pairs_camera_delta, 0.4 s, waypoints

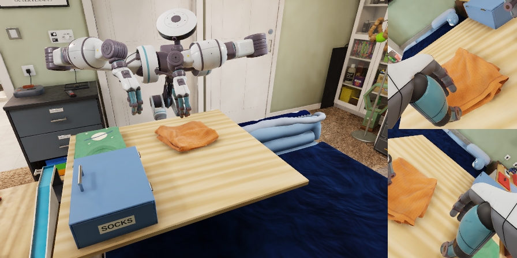R -263 -98 1052, -1 86 51, 50 44 -74, 62, tips 21 17 153, 30 99 154, 6 99 154. L -61 -83 1168, 3 90 44, -37 -40 84, 34, tips 21 -31 153, 30 -85 155, 6 -86 154. Base. Camera 1407, -2 -89 -46

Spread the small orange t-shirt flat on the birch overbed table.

R: position x=-1 y=+0 z=+0 rotation rx=+0.0 ry=-0.1 rz=+0.1 grip=+1 thumb thumb_x=+0 thumb_y=+0 thumb_z=+0 index index_x=+0 index_y=+1 index_z=+1 middle middle_x=+0 middle_y=+1 middle_z=+0 | L: position x=-24 y=+50 z=+25 rotation rx=-1.5 ry=+0.2 rz=-0.5 grip=+1 thumb thumb_x=+0 thumb_y=+1 thumb_z=+0 index index_x=+0 index_y=-1 index_z=+0 middle middle_x=+0 middle_y=+0 middle_z=+0 | base forward=+0 left=+0 turn_left=+0.0
